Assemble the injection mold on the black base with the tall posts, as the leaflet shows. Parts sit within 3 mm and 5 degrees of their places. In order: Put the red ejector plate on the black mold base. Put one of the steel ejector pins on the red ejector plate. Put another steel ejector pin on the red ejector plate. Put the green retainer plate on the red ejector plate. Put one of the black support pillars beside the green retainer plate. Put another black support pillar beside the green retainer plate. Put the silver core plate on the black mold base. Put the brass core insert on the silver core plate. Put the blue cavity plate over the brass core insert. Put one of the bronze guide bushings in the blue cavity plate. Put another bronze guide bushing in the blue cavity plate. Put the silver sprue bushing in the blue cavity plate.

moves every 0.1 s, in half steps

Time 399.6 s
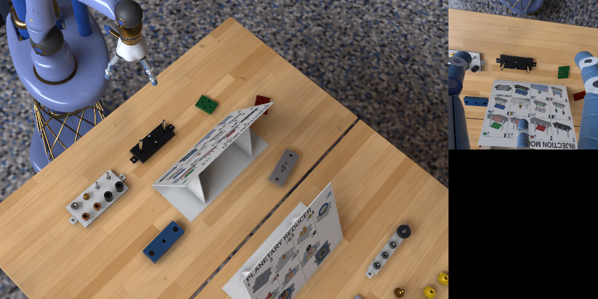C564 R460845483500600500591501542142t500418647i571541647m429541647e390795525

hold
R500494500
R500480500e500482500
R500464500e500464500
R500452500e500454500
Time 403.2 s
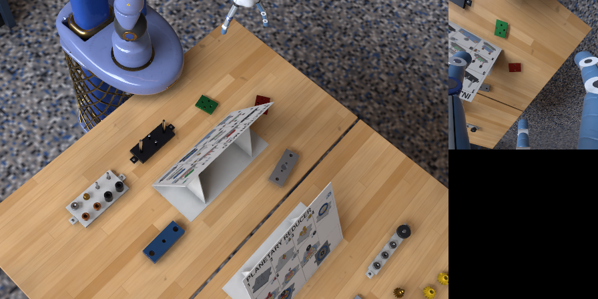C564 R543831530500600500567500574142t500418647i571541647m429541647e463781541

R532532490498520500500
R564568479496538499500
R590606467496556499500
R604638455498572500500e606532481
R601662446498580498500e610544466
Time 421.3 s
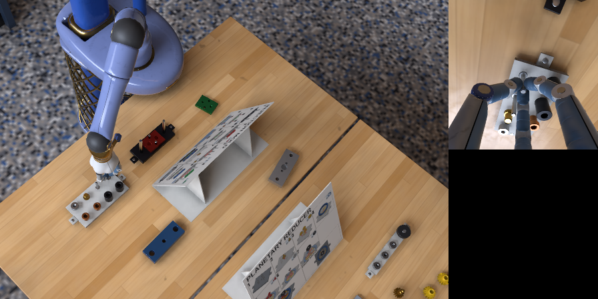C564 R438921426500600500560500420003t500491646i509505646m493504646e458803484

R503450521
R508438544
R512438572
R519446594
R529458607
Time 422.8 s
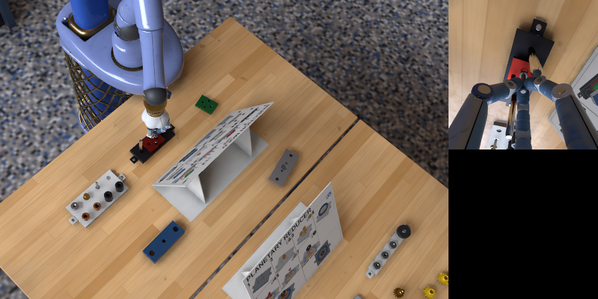C564 R477915465499600501559501420003t500490646i509505646m493504646e469787513

hold
hold
hold
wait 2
R500502498
R501504496
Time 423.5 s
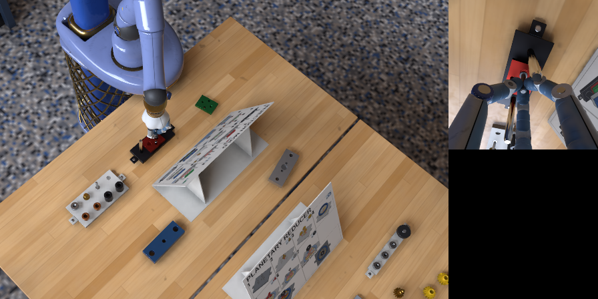C564 R477916465499600500560501420003t500490646i509505646m493504646e469787513

R502506498
R502508500
R500508500
R500508500t500510494i488492492m512493492
R500508500
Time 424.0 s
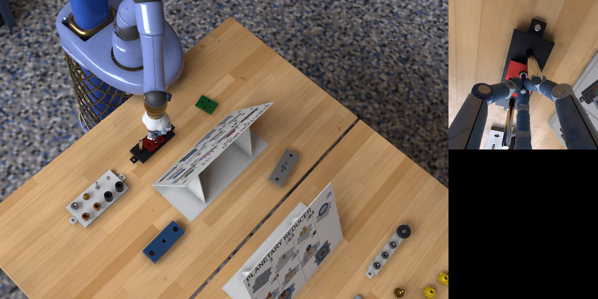C564 R477918465499600500559501420003t500490646i509505646m493504646e470788511

R500500500
hold
hold
hold
hold
hold
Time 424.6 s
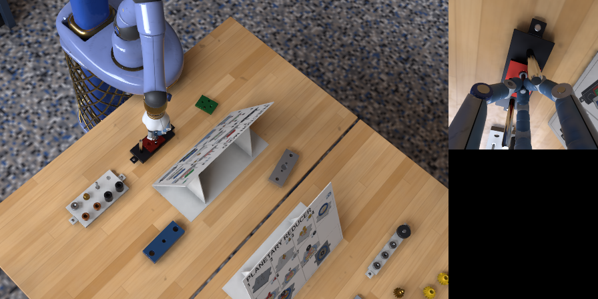C564 R477918465499600500560501420003t500490646i509504646m493504646e470788511

R502494500
R502492500
R500494500
hold
R500498500
hold
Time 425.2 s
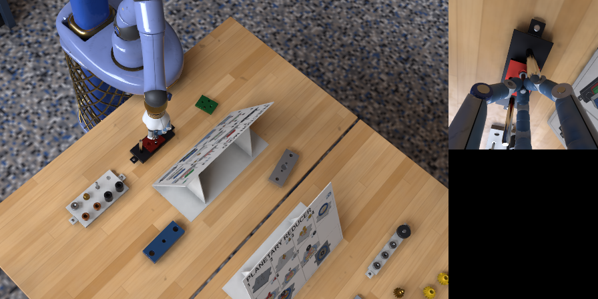C564 R478917465499600500560501420003t500490646i509504646m493504646e469788512

hold
R498500500
R498502500502500500500
R500504500
R500506500502500500500
R500508500
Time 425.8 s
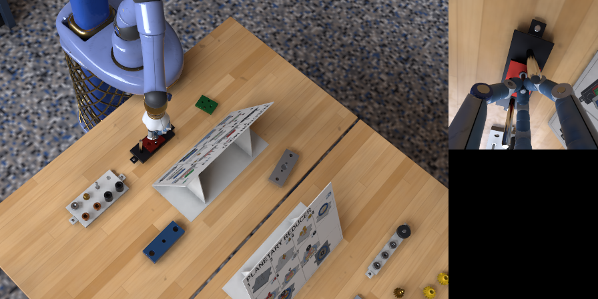C564 R478918465499600502559502420003t500490646i509504646m493504646e470788511

R500506500
R500504500
R500504500
hold
hold
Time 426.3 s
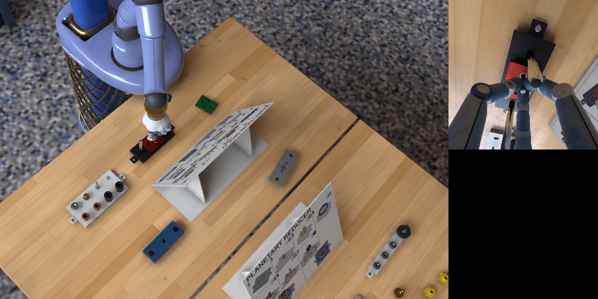C564 R478919465499600502560502420003t500490646i509504646m493504646e470789510

hold
Rt500508496i491495495m509495495
Rt500503499i497498499m503498499
Rt500499500i501500500m499500500
Rt500499500i501500500m499500500
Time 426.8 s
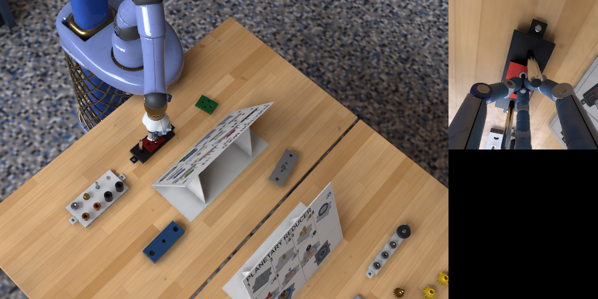C564 R478919465499600502560502420006t500489647i510505647m491505647e470789510

R500496500t500498499i501501499m499501499
R500492500t500498499i502501499m498501499
R500474500t500495500i505503500m494503500
R496452497m494503501
R482428483500496500500m496503501
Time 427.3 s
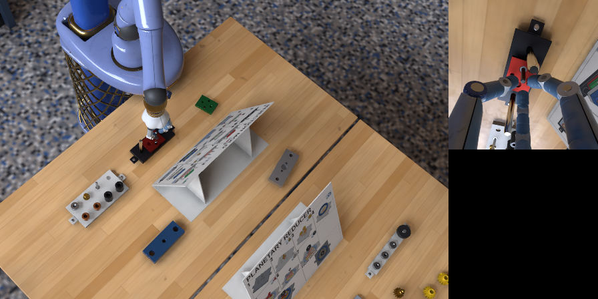C564 R477912465499600502560502420017t500483646i515508646m486507646e468786514

R465414465500494500500t500498500
R442426439500490500500i500501500m499501500
R423448418500486500500i500501500
R413476406500486500500
R407494402500486500500
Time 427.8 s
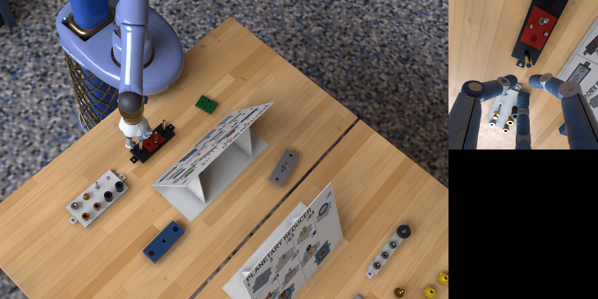C564 R459898446500600502568501427019t500482646i515509646m485509646e461786513

R409514404498484502500
R411530406496484501500
R412546408496486499500
R416558413498486500500
R428574425498488502500
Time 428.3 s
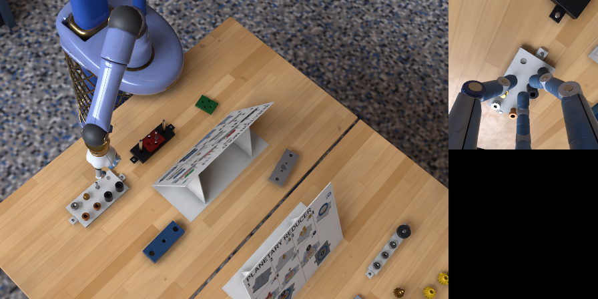C564 R436908422500600502577501437020t500482646i515509646m485509646e456798489

R446582442496492501500
R468572467
R488554488
R498528498
R502510500498498500500
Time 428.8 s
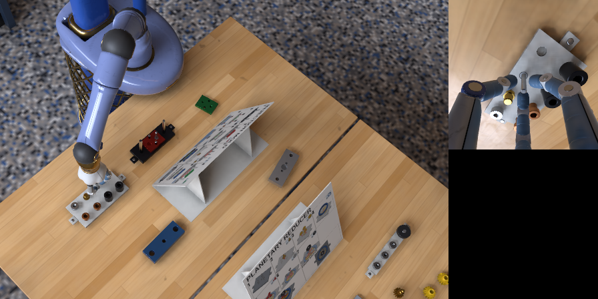C564 R430922416500600500579500439020t500482646i515509646m485509646e452809478

hold
R500500500
hold
hold
hold
R500500498
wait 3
Rt500504500i496498500m504498500
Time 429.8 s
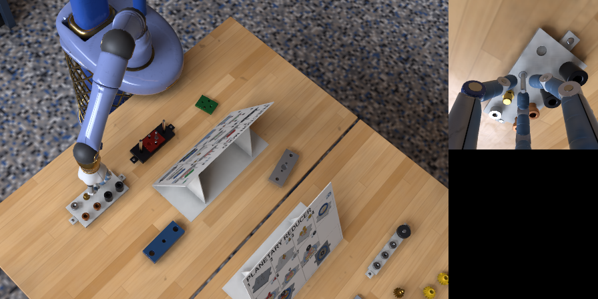C564 R430923416500600500580500439020t500482646i515509646m485509646e451809478

hold
Rt500504500i496498500m504498500
Rt500504500i496497500m504497500
Rt500504500i496497500m504497500
Rt500504500i496497500m504497500
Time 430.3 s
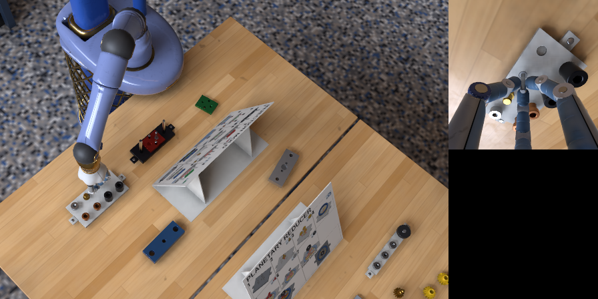C564 R430923416500600500580500439007t500488646i510506647m490505647e451809478

Ri499500500m505498500
Ri497498498m503499498
Rt500505497i491495495m508496495
Rt500507496i489493493m509494493
R500492500
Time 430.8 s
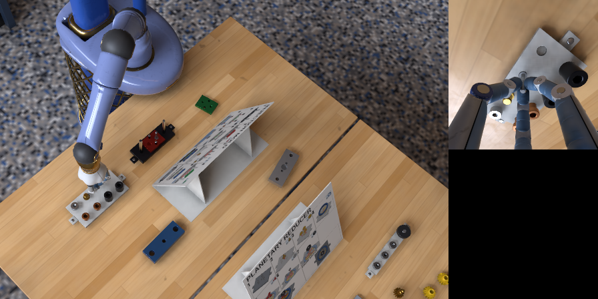C564 R430923416500600500580500439003t500490646i509505647m492504646e451809478

R500478500i490494494m509495495
R505458507
R515438518
R532426533
R549420552
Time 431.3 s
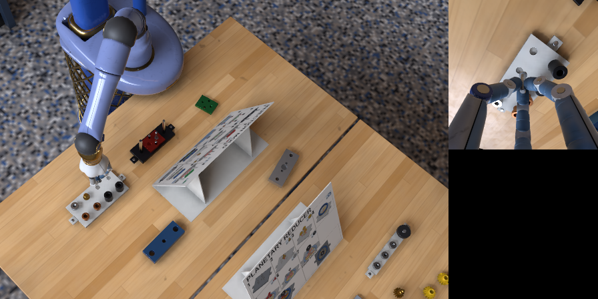C564 R433910420500600499579500439003t500490646i508505646m492504646e453802485

R563422566t500509495i489493493m511495493
R572430575t500510495i488492493m512494493
R577444582i487492492m512493492
R580458587504500501500t500510495
R582476589
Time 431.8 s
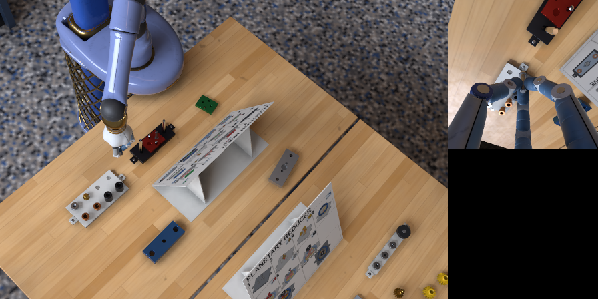C564 R452893439500600499579500439003t500490646i508505646m493504646e459787509

R586496589
R579526582502500500500
R565558568
R542580545
R519590521
